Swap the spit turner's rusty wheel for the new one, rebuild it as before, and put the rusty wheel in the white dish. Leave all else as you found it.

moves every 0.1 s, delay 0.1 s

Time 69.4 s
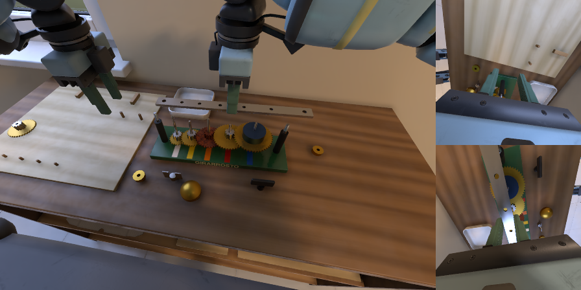C552 R512563327500600500490500401024e577519287 L438568331500600500510500599042e378530285 E509552

R547506512e533505492
R546510512e532507491
R545514512e528508492
R543519512e526511492
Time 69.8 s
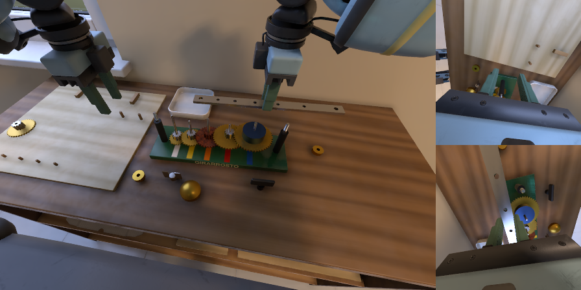C552 R532567332500600500490500401024e590522284 L438568331500600500510500599042e378529285 E509552

R541524511e524513492
R536529509 Le501496500
R531533508
R525538506
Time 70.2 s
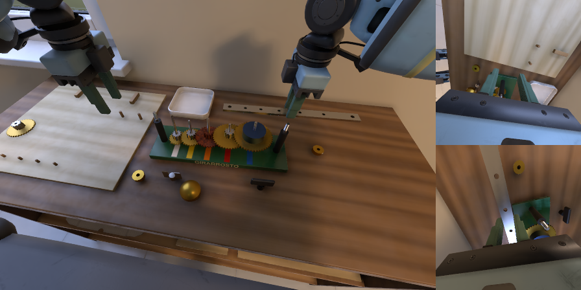C552 R547580337500600500490499401024e599529281 L438568331500600500510500599042e378529285 E509552

R518541504
R510535503
R505527501
R501516500
